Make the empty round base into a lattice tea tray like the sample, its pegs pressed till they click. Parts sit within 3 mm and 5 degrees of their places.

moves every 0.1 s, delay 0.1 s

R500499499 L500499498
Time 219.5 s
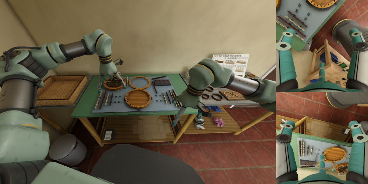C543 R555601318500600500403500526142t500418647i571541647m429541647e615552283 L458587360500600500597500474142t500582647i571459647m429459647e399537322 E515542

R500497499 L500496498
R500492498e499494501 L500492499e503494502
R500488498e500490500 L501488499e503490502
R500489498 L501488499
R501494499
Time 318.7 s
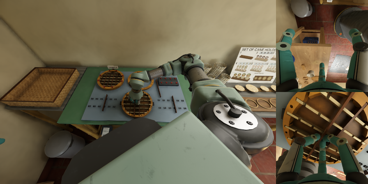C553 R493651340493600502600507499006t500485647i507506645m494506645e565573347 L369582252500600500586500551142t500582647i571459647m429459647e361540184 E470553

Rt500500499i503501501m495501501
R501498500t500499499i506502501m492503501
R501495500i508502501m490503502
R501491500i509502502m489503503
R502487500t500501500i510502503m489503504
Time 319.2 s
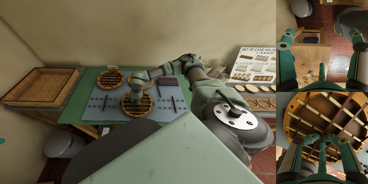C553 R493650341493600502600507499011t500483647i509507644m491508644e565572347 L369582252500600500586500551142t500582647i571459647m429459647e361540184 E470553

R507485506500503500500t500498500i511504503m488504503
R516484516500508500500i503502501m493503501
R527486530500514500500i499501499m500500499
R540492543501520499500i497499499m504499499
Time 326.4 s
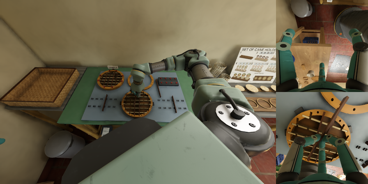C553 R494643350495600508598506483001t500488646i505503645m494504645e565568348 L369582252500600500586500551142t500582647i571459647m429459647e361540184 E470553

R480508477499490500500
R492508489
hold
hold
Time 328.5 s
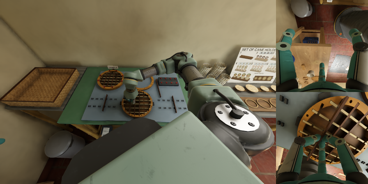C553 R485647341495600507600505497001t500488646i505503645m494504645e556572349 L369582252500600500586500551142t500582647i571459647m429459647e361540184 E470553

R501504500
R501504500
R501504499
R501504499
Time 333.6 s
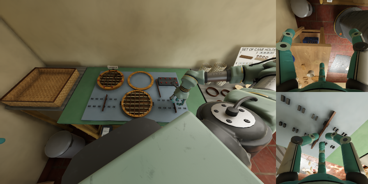C553 R569648339500600500600500498021t500481646i516509647m484509646e621552308 L369582252500600500586500551142t500582647i571459647m429459647e361540184 E470553

R500516499
R500515499t500504499i495497498m505498498
R500511499t500503500i497498500m502499500
R500505499t500504500i496498500m503498500
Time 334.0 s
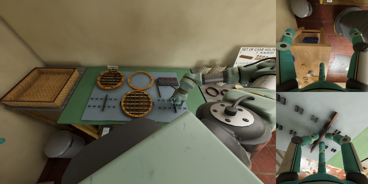C553 R569652339500600500600500498017t500483646i514508646m486508646e620554310 L369582252500600500586500551142t500582647i571459647m429459647e361540184 E470553

Rt500503501i497498501m502499501
Rt500504500i496498500m503498500
Rt500505500i496498500m504498500
Rt500503500i496497500m504498500
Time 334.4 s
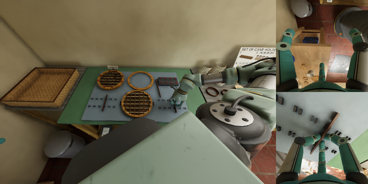C553 R569654339500600500600500498010t500487647i510507647m488507646e620554310 L369582252500600500586500551142t500582647i571459647m429459647e361540184 E470553

Rt500499500i500499500m504498500
Rm504497500
Rt500500499m504497500
Ri501500500m505497500
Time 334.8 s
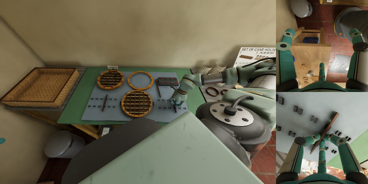C553 R569653339500600500600500498007t500486647i509506647m492505647e620554310 L369582252500600500586500551142t500582647i571459647m429459647e361540184 E470553

Rt500505498i496497498m504497497
Rt500510496i489493494m509493493
Rt500515492i483490489m514490488
Rm515489488
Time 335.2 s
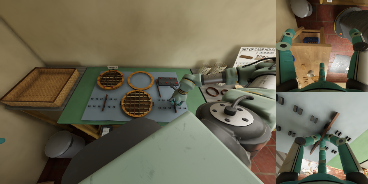C553 R569654339500600500600500498002t500488647i507505646m495504646e620554310 L369582252500600500586500551142t500582647i571459647m429459647e361540184 E470553

Rt500514492i484490489
R501495499t500514493m515490489
R500489499
R495477499
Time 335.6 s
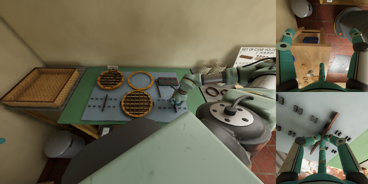C553 R569653339500600500600500498001t500488646i506504645m495504646e620554310 L369582252500600500586500551142t500582647i571459647m429459647e361540184 E470553

R487469499500500501500
R469470500
R451479501499500502500
R434489502
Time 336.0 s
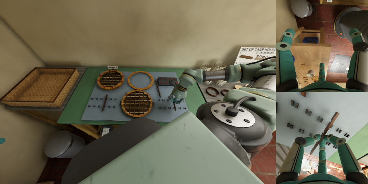C553 R563644339499600501600501498001t500488646i506504645m495504646e620553309 L369582252500600500586500551142t500582647i571459647m429459647e361540184 E470553

R425495502500500502500e455518554
R420497501500500502500e446517557
R421498501500500503500e441514554
R430501500e444515545
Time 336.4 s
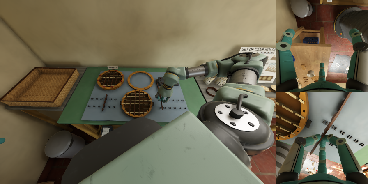C553 R538643340497600500600503498001t500488646i506504645m495504646e607558325 L369582252500600500586500551142t500582647i571459647m429459647e361540184 E470553

R442505500501500503500
R462508499
R479509499
R492506499
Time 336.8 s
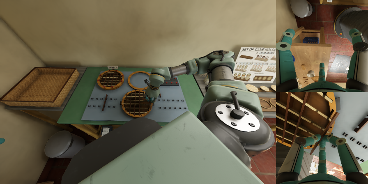C553 R520644340495600500600505498001t500488646i506504645m495504646e591563338 L369582252500600500586500551142t500582647i571459647m429459647e361540184 E470553

R498503500
hold
hold
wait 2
R501501499
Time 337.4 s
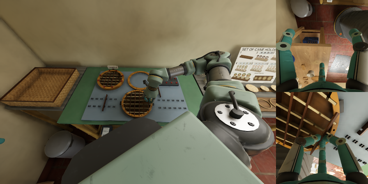C553 R518646340494600501600506498001t500488646i506504645m495504646e589565339 L369582252500600500586500551142t500582647i571459647m429459647e361540184 E470553

R502503498501501501500
R502505498502501501500
R501505498
R501504499
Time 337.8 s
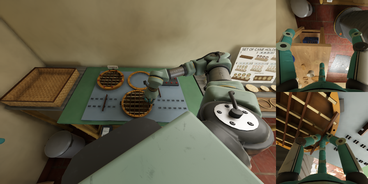C553 R518647340493600502600507497001t500488646i506504645m495504646e589565339 L369582252500600500586500551142t500582647i571459647m429459647e361540184 E470553

R501504500
R501504500
R501504499
R500504499
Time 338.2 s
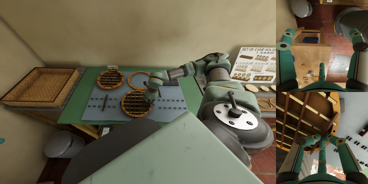C553 R519649340493600502600507497001t500488646i506504645m495504646e589566339 L369582252500600500586500551142t500582647i571459647m429459647e361540184 E470553

R501504499
hold
hold
hold
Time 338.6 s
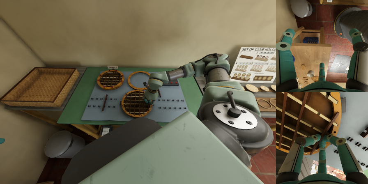C553 R519650340493600502600507497001t500488646i506504645m495504645e589567339 L369582252500600500586500551142t500582647i571459647m429459647e361540184 E470553

hold
hold
Rt500511495i488493493m511492492
Rt500504499i496497498m504497498
Rt500499500i501500500m499500500
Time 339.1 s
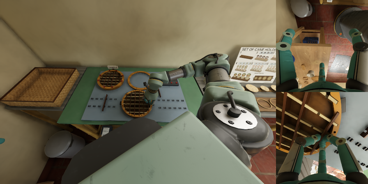C553 R519650340493600502600507497001t500488647i507504646m495504646e589567339 L369582252500600500586500551142t500582647i571459647m429459647e361540184 E470553

Rt500498500i502501500m498501500
Rt500498499i502501500m497501500
Ri502501500m498501500
Rm498501500
Ri502501500m497501501
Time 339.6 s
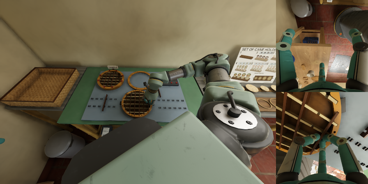C553 R519650340493600502600507497006t500485646i508505645m494505645e589567339 L369582252500600500586500551142t500582647i571459647m429459647e361540184 E470553

R500499499t500498500i503502500m496502501
R500496499i504502501m495502501
R500493499t500499500i504502501m495503501
R500489500t500501500i504502501m495502502
R497486499t500499500i506503501m490505502
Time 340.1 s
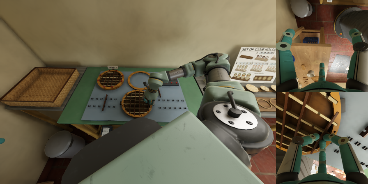C553 R519649340493600502600507497011t500483646i511507645m491507645e589567339 L369582252500600500586500551142t500582647i571459647m429459647e361540184 E470553

R485484500t500498500m494503501
R470485500499500499500m496501500
R450489501
R434493501499500498500t500499500i501500501
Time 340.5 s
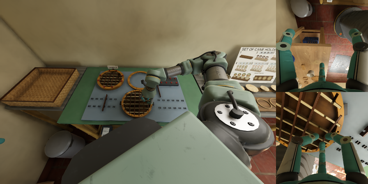C553 R512645340494600502600507497021t500482646i516509646m484510646e585566341 L369582252500600500586500551142t500582647i571459647m429459647e361540184 E470553

R424497501
R420498501500500498500
R419498501500500498500
R418498500
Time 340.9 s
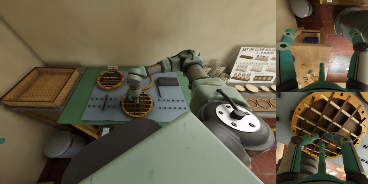C553 R488644341496600501600504497022t500481646i517510647m484509646e562568349 L369582252500600500586500551142t500582647i571459647m429459647e361540184 E470553

R419498500500500498500
R419499501
R420498501500500499500
R422499501500500499500
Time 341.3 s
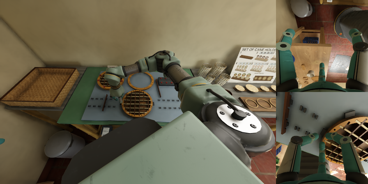C553 R460644341499600500600501497022t500481646i517510647m484509646e533570350 L369582251500600500586500551142t500582647i571459647m429459647e361540184 E470553

R432498501
R446499501500500500500
R466501500500500500500
R483504500
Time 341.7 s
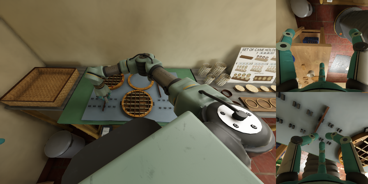C553 R438644342500600500600500497022t500481646i517510647m484509646e509570344 L370582251500600500586500551142t500582647i571459647m429459647e362540184 E470553

R495507500
R500508500
R501506500
hold
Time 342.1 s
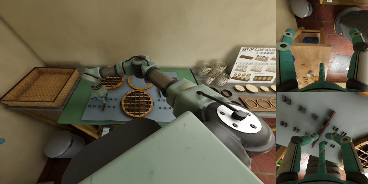C553 R435646342500600500600500497022t500481646i517510647m484509646e504571341 L370582252500600500586500551142t500582647i571459647m429459647e362540184 E470553

hold
hold
hold
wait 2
R502498499
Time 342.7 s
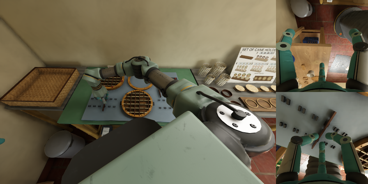C553 R435647342500600500600500497022t500481646i517510647m484509646e504572341 L370582252500600500586500551142t500582647i571459647m429459647e362540184 E470553

R503498499
hold
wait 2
R502501500
R502504500
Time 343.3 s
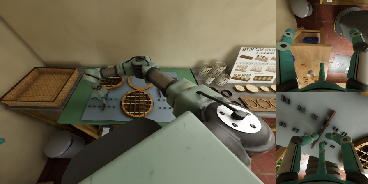C553 R435647342500600500600500497022t500481646i517510647m484509646e504572341 L370582252500600500586500551142t500582647i571459647m429459647e362540184 E470553

R502511500
R501515500t500502500i498499500m502499500
R501515499t500503499i495497498m504497498
R501511499t500503500i497498499m502499500
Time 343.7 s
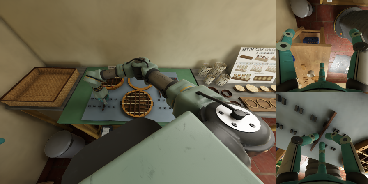C553 R435651342500600500600500497020t500482646i516509647m485509646e504574341 L370582252500600500586500551142t500582647i571459647m429459647e362540184 E470553

Rt500504501i496498500m503498501
Rt500503501m502499501
Rt500505500i497498500m504498500
Rt500506500i496498500m505497500
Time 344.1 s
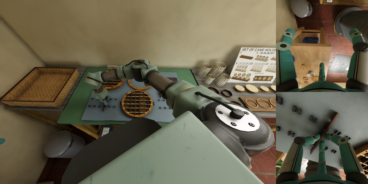C553 R435653342500600500600500497011t500486647i512507647m488507647e504576340 L370582252500600500586500551142t500582647i571459647m429459647e362540184 E470553

Rt500501500i496498500
Ri496497500m505497500
Ri495496500m505496500
Rt500506498i497498498m503497498
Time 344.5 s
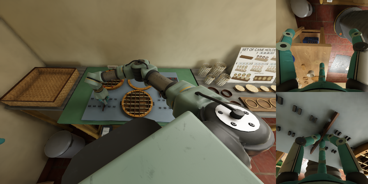C553 R435653342500600500600500497006t500486648i508505647m492505647e504576340 L370582252500600500586500551142t500582647i571459647m429459647e362540184 E470553

Rt500512495i492495494m509494494
Rt500517492i486491489m514491489
Rt500516491i484490488m517489487
Rm516490488
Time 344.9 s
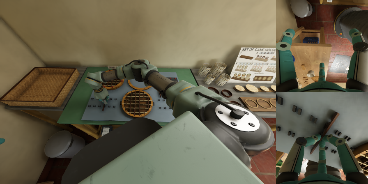C553 R435653342500600500600500497001t500488647i506504646m494504646e504576340 L370582252500600500586500551142t500582647i571459647m429459647e362540184 E470553

R502493500
R504487500
R509475499
R519468499500500501500
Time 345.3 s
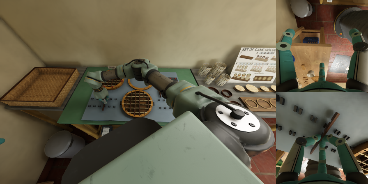C553 R436651342500600500600500497001t500489647i506504645m495504646e504575340 L370582252500600500586500551142t500582647i571459647m429459647e362540184 E470553

R538471498
R558480498500500502500
R575490497500499503500
R581495498500499503500
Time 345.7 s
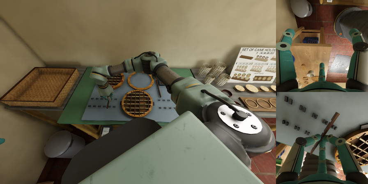C553 R449643342498600501600502497001t500489647i506504645m495504646e516569346 L370582252500600500586500551142t500582647i571459647m429459647e362540184 E470553

R577500497499500503500
R566504497499500502500
R545508497
R526510498
